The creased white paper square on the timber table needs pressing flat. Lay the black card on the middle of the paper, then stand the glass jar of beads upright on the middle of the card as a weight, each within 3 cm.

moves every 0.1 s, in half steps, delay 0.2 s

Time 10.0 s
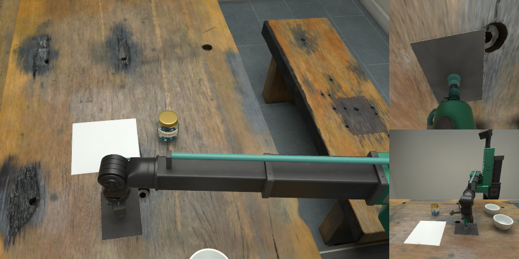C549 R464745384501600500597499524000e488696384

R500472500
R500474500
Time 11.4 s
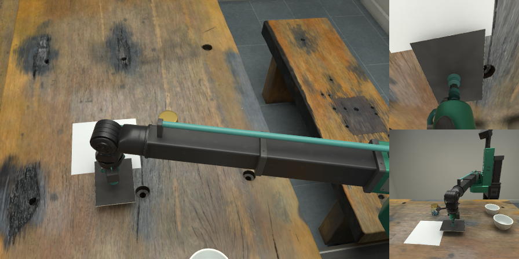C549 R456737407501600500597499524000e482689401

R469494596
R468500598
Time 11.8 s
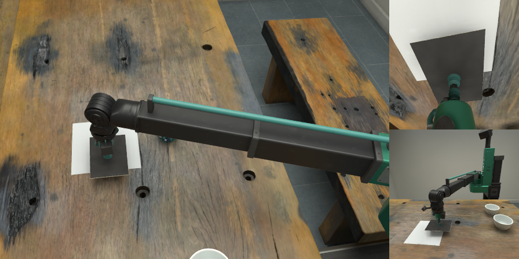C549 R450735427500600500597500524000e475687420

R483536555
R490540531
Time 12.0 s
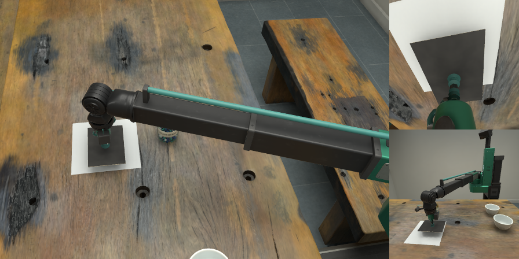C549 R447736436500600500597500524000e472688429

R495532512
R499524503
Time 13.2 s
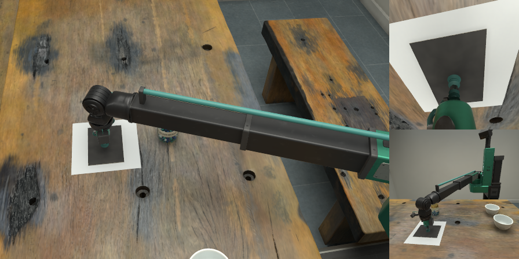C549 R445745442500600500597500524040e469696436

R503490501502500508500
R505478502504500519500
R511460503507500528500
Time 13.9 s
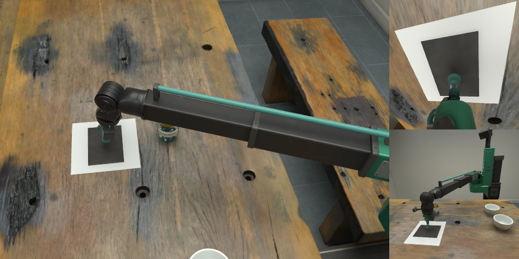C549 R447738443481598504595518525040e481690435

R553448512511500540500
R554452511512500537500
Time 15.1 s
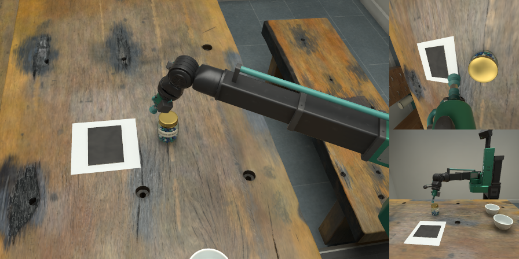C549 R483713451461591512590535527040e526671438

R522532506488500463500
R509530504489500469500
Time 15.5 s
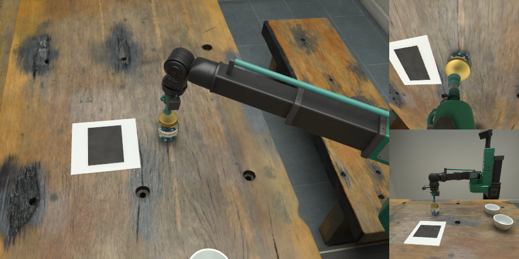C549 R492718453488599504596510525040e521672443

hold
R500500500
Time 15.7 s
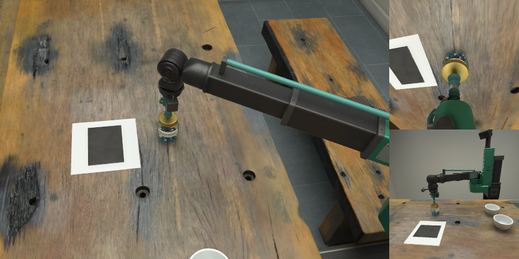C549 R493720453497600500597503524040e518674445

hold
R500500500500500500460
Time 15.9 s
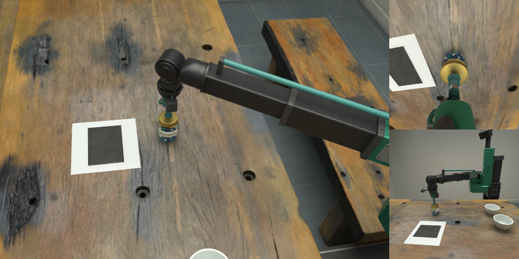C549 R493720453499600500597501524040e517674445

R500504500
R500510500
R500512500
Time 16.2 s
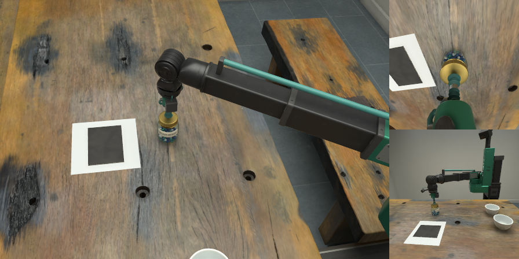C549 R493720453499600500597501524040e517674445

R500512500
R500510500
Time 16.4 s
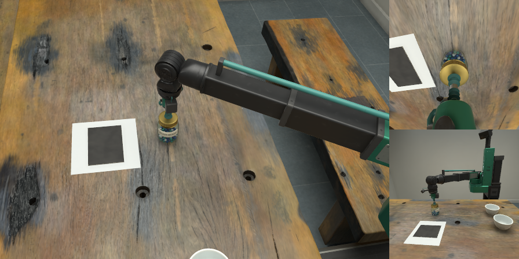C549 R493722453499600500597501524000e516675445

R500500500
hold
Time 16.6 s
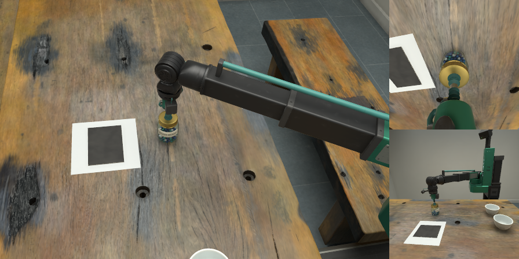C549 R493723453499600500597501524000e516676445

hold
hold
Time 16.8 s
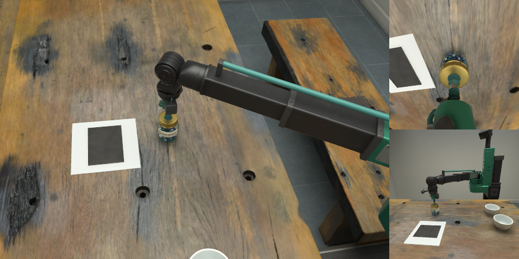C549 R493723453500600500597501524000e516676445

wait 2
R501488502
R501478502
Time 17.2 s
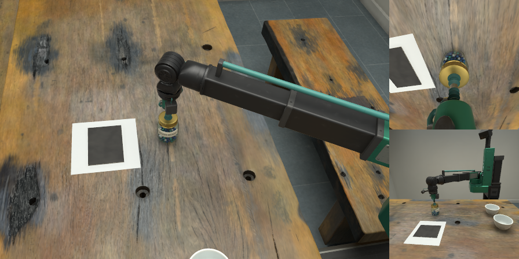C549 R493723453499600500597501524000e516676445

R500470500
R500470500
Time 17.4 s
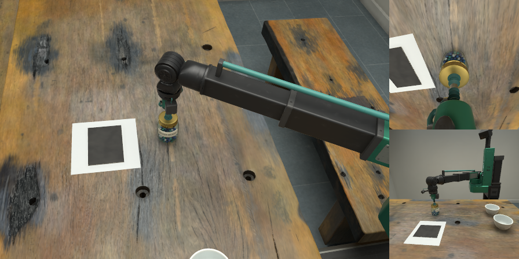C549 R493722453499600500597501524000e516675445

R500480500
hold
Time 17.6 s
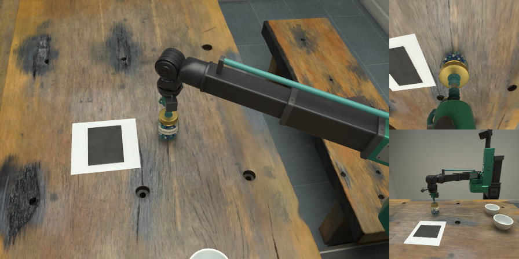C549 R493719453499600500597501524000e516673445

hold
R500498500
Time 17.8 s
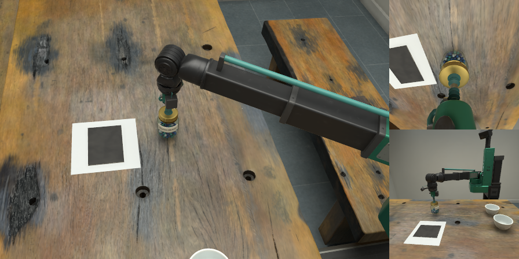C549 R493717453499600500597501524000e516671445

R497498499
R484496495
R466494492
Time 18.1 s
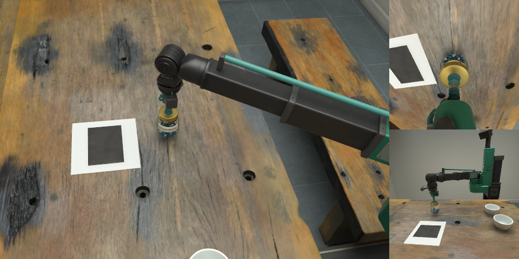C549 R493717453499600500597501524000e516671445

R439490486
R417488480
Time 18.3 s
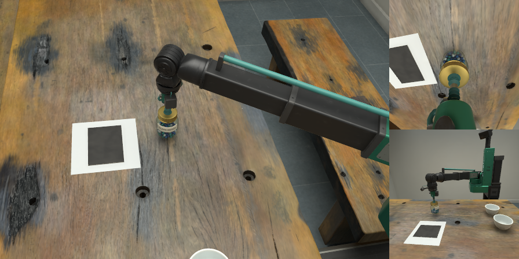C549 R491717453499600500597501524000e515671445

R402488477
R394488475
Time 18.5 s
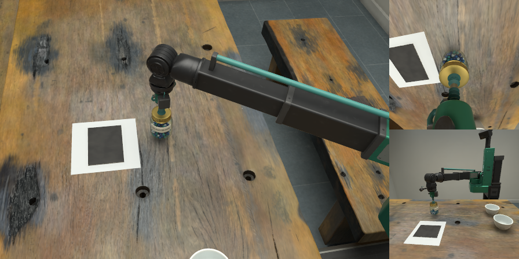C549 R485716452499600500597501524000e509670444

R391490474
R393496473
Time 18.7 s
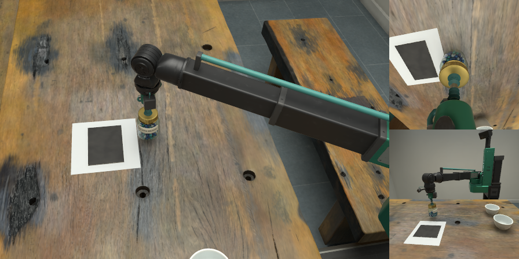C549 R472714449500600500597500524000e493668441

R402508477
R417518480
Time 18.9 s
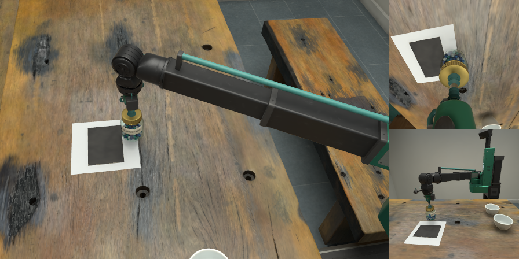C549 R463714446500600500597500524000e488668440

R448528486
R474532494
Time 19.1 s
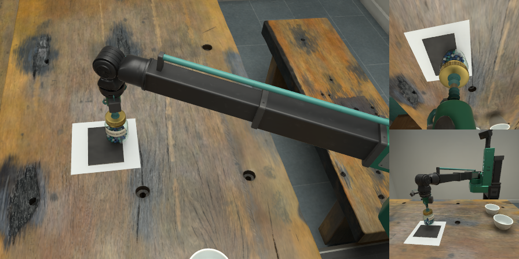C549 R453715444500600500597500524000e477668438

R493528499
R500520500502500499500
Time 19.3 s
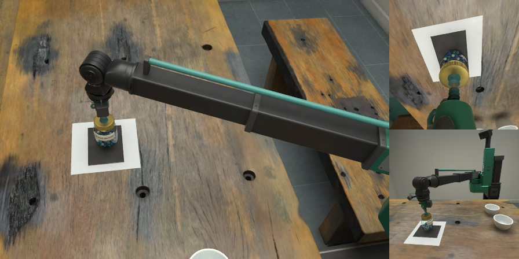C549 R446717442500600500597500525000e471671436

R502508499
hold
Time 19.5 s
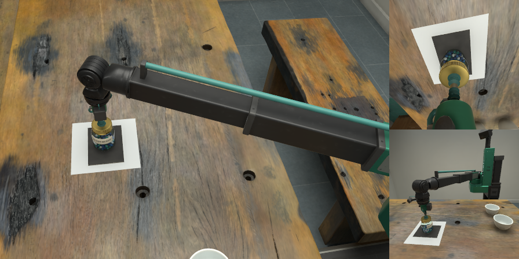C549 R445721442499600500597501524000e470674436

hold
hold
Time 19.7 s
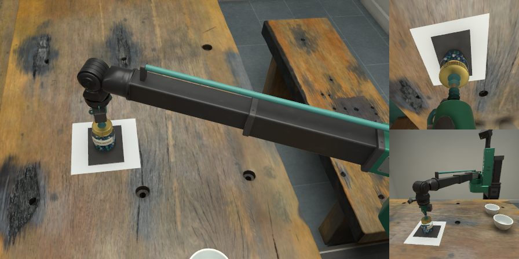C549 R445722442500600500597500525000e469675436

R500502500500500500530
hold
hold
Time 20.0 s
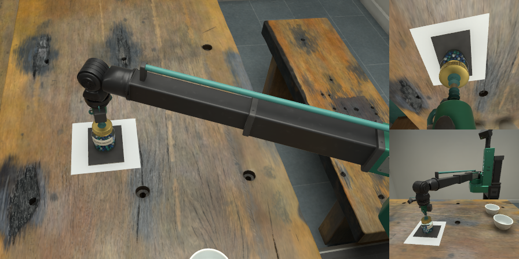C549 R445722442500600500597500525000e469675436

hold
hold
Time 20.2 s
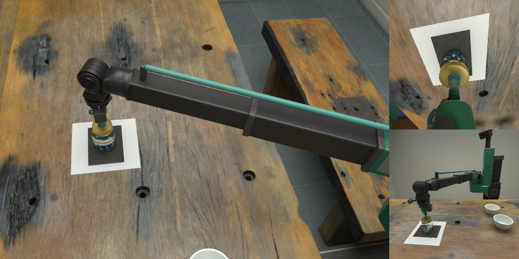C549 R445722442500600500597500524000e469675436

hold
R501494502501500502500
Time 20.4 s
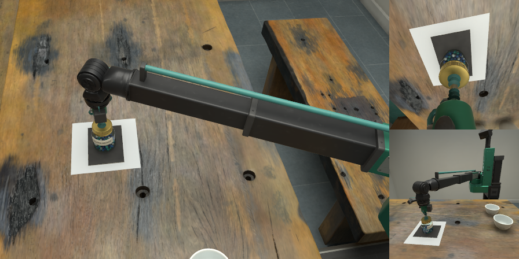C549 R445722442500600500597500525040e469675436

R501484502501500506500
R504470500503500517500
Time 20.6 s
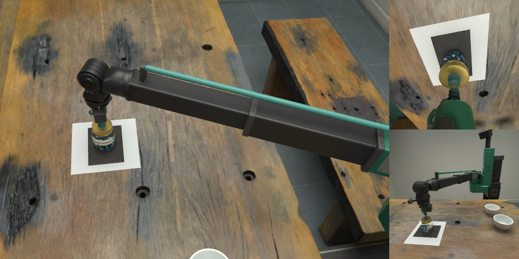C549 R445722442500600500597500525040e469675436

R508456498506500527500
R518446495508500535500
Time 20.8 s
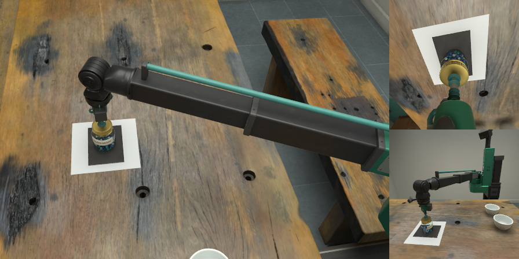C549 R445720442497600501597503525040e470674436

R528438493510500538500
R536438491510500538500
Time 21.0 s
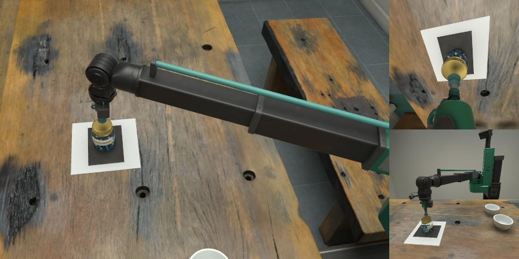C549 R446715442486599504596513525040e475671435

R544444489509500536500
R549452489507500537500
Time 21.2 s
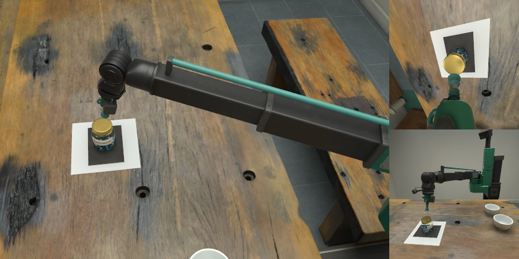C549 R450708441472596507593525525040e485666432

R553458488507500537500
R551466489509500536500
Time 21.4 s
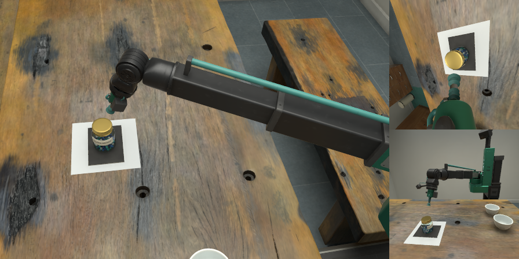C549 R454703440460591510589537526040e495663430

R544474489510500538500
R535482492508500535500
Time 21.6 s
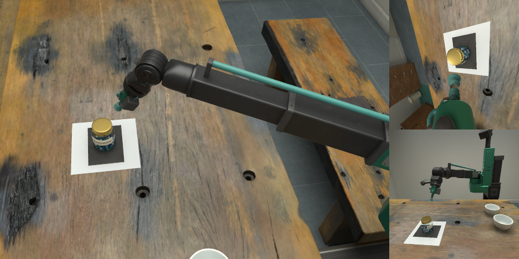C549 R460698438448584512583548528040e507661427

R524488493506500527500
R514494497504500519500
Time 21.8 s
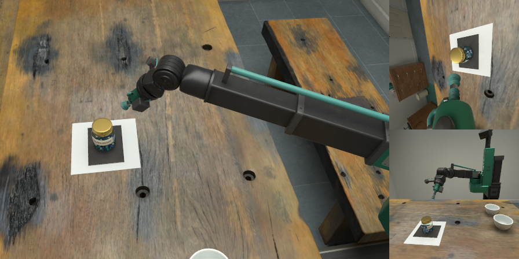C549 R465696437436576515576558530040e517662425

hold
hold
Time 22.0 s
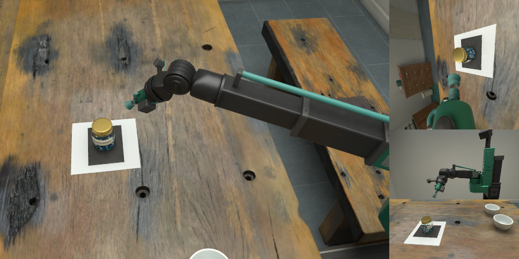C549 R467695437430570517571564531040e523664423

R498500501
hold
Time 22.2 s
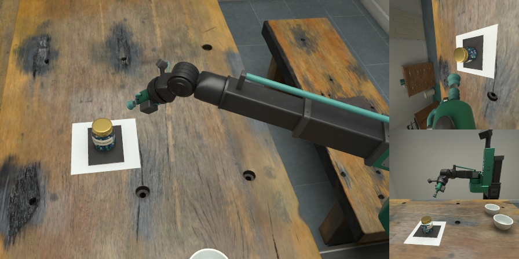C549 R467695437429568517569565531040e526665423

hold
hold
hold
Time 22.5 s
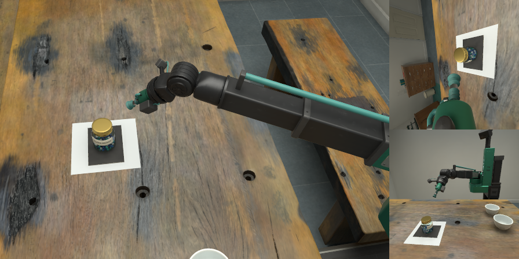C549 R467695437429568517569565531040e525665423

hold
hold
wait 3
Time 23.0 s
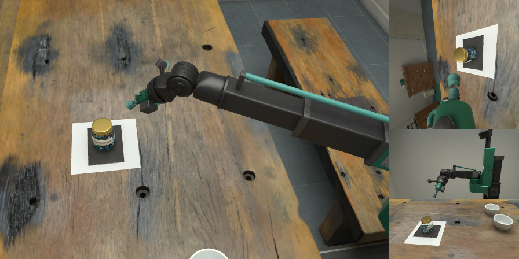C549 R467695437429568517569565531040e525665423

hold
hold
hold
